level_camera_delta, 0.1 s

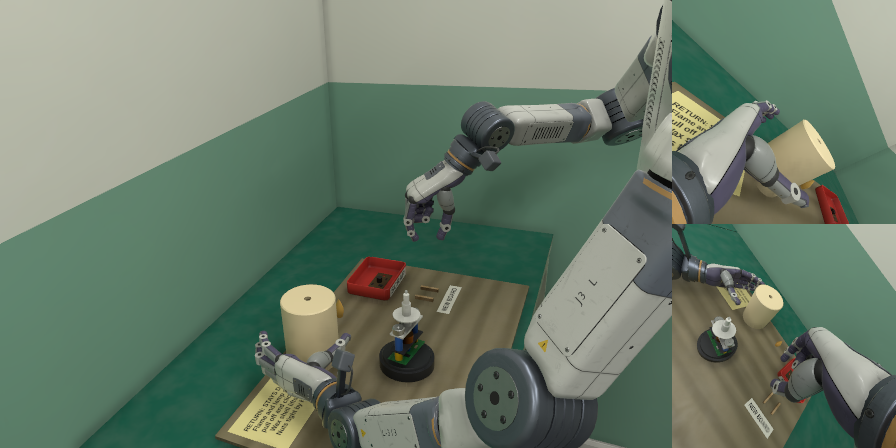R 141 486 961, -1 100 0, -100 -1 -1, 19, tips 15 23 125, 15 70 125, 6 43 74, -10 40 66, -22 39 59. L -93 601 819, 8 0 100, 100 0 -8, 96, tips 15 26 115, 21 -119 116, 4 -120 117, -13 -120 113, -28 -116 93. Base. Camera 696, -3 43 90, 100 6 0

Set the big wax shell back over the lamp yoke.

R500500500500500500501t500500500i500500500m500500500r500500500l500500500 L500500505500500500500t500498501i500502501m500503502r500502501l500501501 B500500500
